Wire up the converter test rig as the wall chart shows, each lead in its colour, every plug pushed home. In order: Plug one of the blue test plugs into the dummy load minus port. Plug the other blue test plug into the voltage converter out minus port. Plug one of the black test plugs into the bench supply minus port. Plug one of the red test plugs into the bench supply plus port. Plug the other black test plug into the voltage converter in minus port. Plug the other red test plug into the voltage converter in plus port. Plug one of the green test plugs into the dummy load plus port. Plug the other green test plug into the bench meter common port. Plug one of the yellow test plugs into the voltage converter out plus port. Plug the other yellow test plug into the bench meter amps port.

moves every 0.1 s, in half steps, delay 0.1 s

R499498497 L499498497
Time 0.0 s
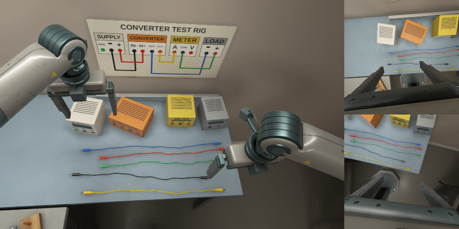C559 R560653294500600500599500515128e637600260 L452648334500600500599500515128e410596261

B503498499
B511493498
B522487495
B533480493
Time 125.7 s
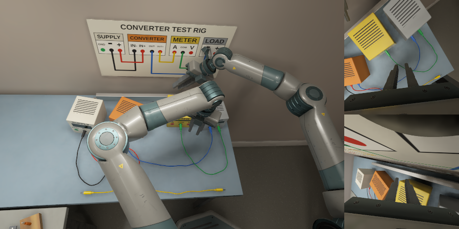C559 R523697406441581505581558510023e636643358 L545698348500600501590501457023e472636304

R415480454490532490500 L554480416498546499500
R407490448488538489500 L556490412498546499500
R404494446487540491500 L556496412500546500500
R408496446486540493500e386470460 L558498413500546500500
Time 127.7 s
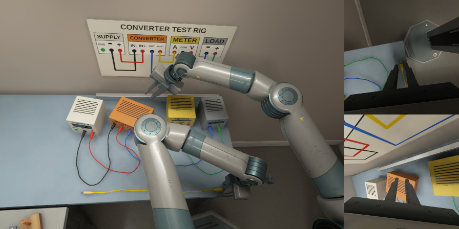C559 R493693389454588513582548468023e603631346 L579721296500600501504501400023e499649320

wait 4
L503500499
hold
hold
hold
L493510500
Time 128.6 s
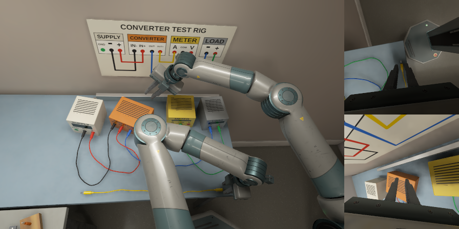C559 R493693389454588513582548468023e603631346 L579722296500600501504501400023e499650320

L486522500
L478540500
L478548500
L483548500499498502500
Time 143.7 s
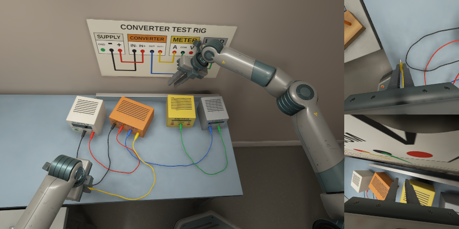C559 R519693406452587507588547509023e623637354 L442721293500600500516500599010e427653208

L580426553500544500500
L587440560500544500500
L595458566500544500500
L600472569500544500500e512476613
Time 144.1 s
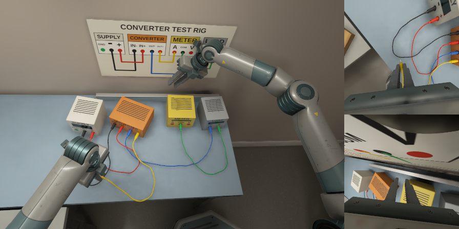C559 R519693406452587507588548509023e623636354 L455709302500600500541500591010e426648220

L602486571500544500500e516478613
L602494571500544500500e522480615
L602498571500544500500e526484613
L602498571500544500500
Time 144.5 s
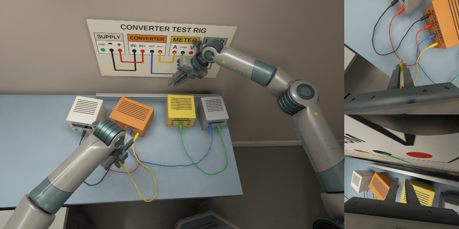C559 R519693406452587507588547509023e623636354 L472707315499600500563501577010e429644239

L602496571501544498500
L603498569501544498500
L603498569501544498500
L602498571500544500500e558492613
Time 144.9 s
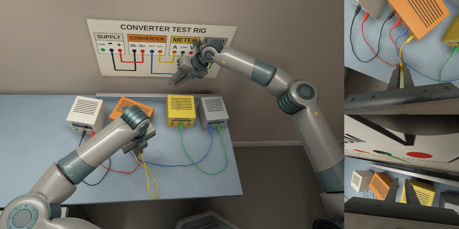C559 R519693406452587507588547509023e623636354 L489707327500600500581500558010e435642259

L604498572502544501500e563492609
R503500499 L602500571502544501500e568494606
R504510505 L599510571503544499500e571504601
R502522511 L594524572501544498500e570514592
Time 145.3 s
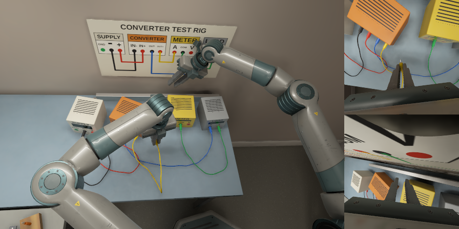C559 R519693407452587507588547509023e623636354 L506707340499600500594501535010e445641278

R502550508 L582544571501544498500
R501576503 L570558568501542498500
R502588497 L552564555502530501500
R503584492 L536562542502518501500
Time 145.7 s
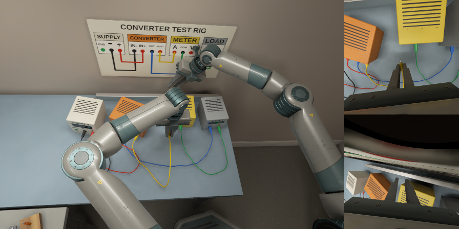C559 R519703408452587507588547509023e621641355 L519715352500600499600500510010e457644292

R502564490 L523554530
R503544485 L514544522
R502520490 L508528513
hold
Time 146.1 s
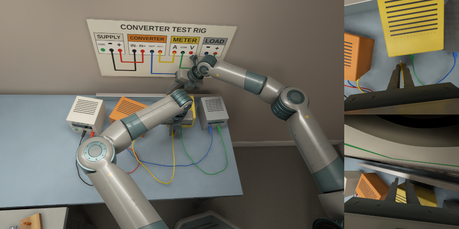C559 R519714407452587507588548508023e623647356 L523724357499600500600501505010e462650298

hold
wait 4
L499498497
R502498497
hold
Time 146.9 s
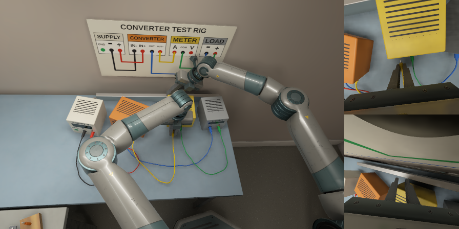C559 R519714407452587507588548508023e623648356 L523725358500600500600500505010e463651299

hold
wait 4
R501498496 L502496511501502498500
L501496523
R502498494 L501496530
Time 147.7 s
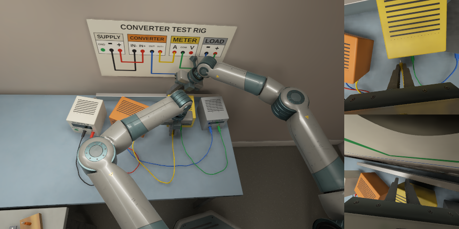C559 R519714406452587507588548509023e623648356 L523725358500600500600500505010e463651299

R500498493 L502496528
R500500490 L502496526503500499500
R499502487497498501500 L499494526504500501500
R498508479 L501494530507500500500
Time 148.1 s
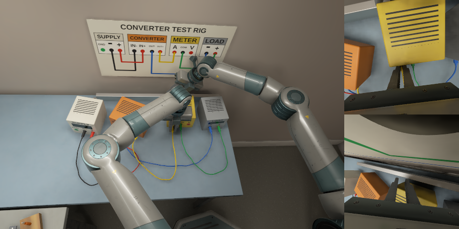C559 R519714406452587507588547509023e623648356 L523725363500600500600500504010e465652301

R496512471496498499500 L500492534512500501500e514494512
L501492530
R492512470 L501492527
hold
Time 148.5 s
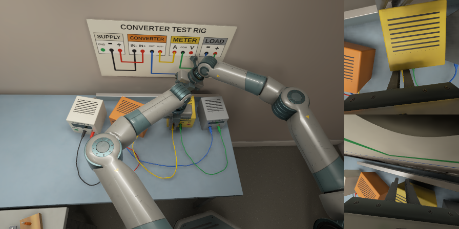C559 R519714406452587506587548509024e623647356 L523725366500600500600500504010e467651302

hold
R492516470 L500490522
R491516467496498499500 L500490524
hold
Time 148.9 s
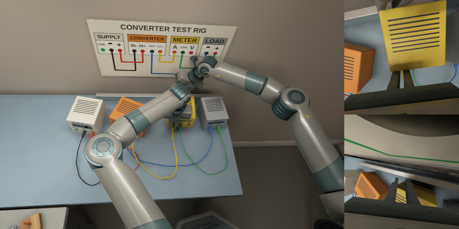C559 R519714406452587506587548509024e623648356 L523725366500600500600500504010e467651302

R491516467
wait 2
R495508487500500500500 L500494510506498499500
R496502502502502501500 L501496498503498499500
R498498506 L503496495
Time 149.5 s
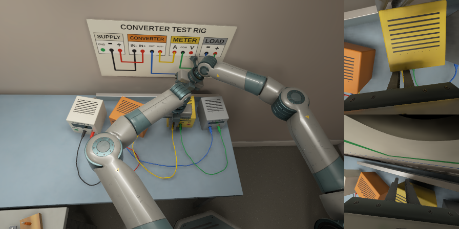C559 R519714406452587505587548509024e623648356 L523725366500600500600500503010e467651302

L503496495502500501500
L503496495500500500500
hold
hold
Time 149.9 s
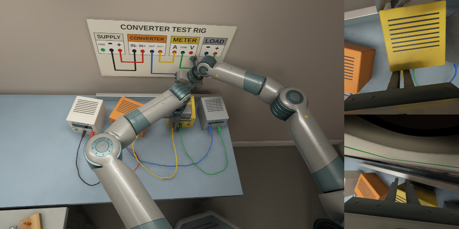C559 R519714407452587506587548509023e623648356 L523725366500600501600500504010e466651302

hold
L501496496498500499513
hold
hold
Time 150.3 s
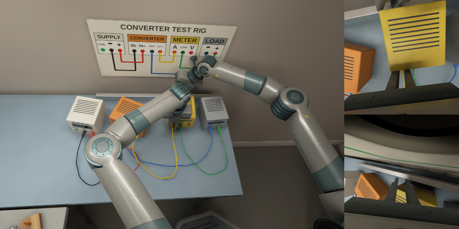C559 R519714407451587506587548509023e623648356 L523725366500600500600500504024e466651302

hold
R501500498
hold
R501494498 L501494498
R502478497 L496478495
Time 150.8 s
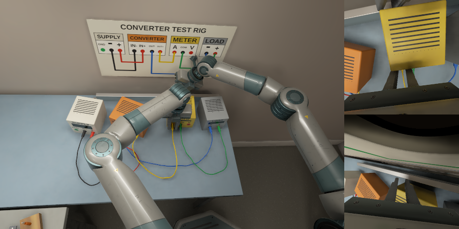C559 R519714407451587506587548509023e623648356 L523725366501600500600499504023e466651302

R502456497 L487454494
R503428492 L471422489
R503408485 L454400485502498501500
R506408470500500493500 L434390479e463446462
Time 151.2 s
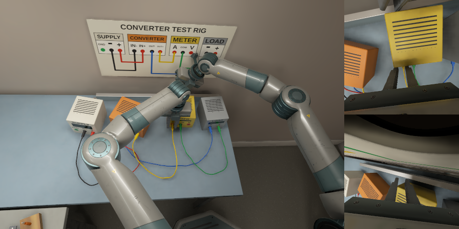C559 R519709407451587506587548509023e623645356 L521719365501600500600499504023e465648301

R510422451499500484500 L418394475500498500500e457446453
R514446427497500473500 L403408472e455454449
R516464407494498467500 L391424468498498499500
R520476397493498461500 L382444467499498502500
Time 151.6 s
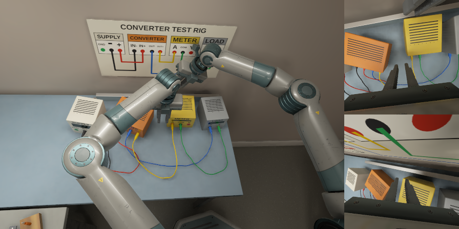C559 R520695400458590506591542508023e623634354 L508701361501600501600499505023e457639292

R522484398493498461500 L377460463499496502500
R518488415496498468500 L374474464
R514492437497498476500 L379482465e456498438
R511494464499498484500 L398488471
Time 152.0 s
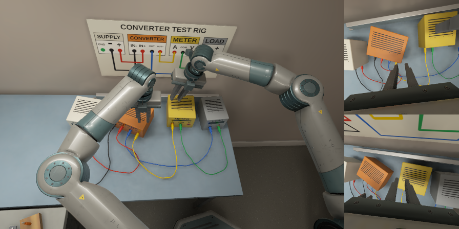C559 R523692384478598503597521508023e617625351 L487693356501600500600499507023e448636281

L426490478
L460494487
L483496493
hold
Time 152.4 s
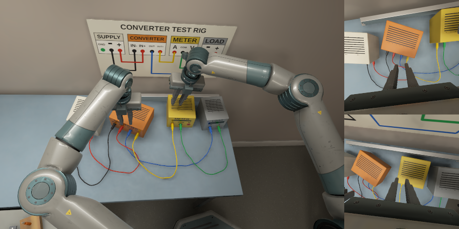C559 R524691379485599502599515509023e615623349 L472692352501600500600499507023e442636272

L501498498500498500500
hold
hold
hold
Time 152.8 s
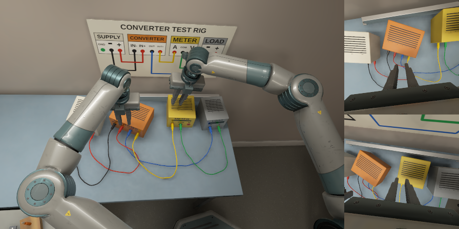C559 R524691379485599502599515509023e614623349 L471692351501600500600499508023e442636272

hold
hold
L506498499
hold
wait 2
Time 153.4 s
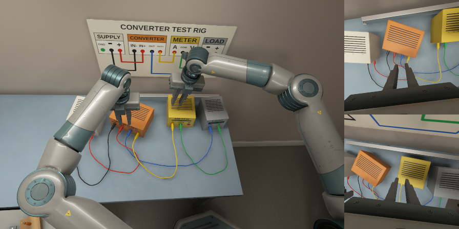C559 R524691379485599502598515509023e614623349 L472692352501600500600499508023e442636272

hold
hold
hold
hold
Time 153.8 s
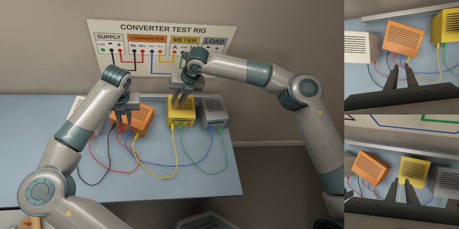C559 R524691379485599502598515509023e614623349 L472692352501600500600499508023e442636272

hold
hold
hold
hold
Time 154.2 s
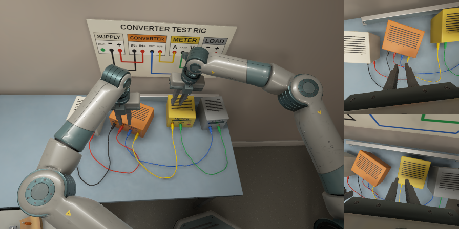C559 R524691379485599502598515509023e614623349 L472692352501600500600499508023e442636272

done
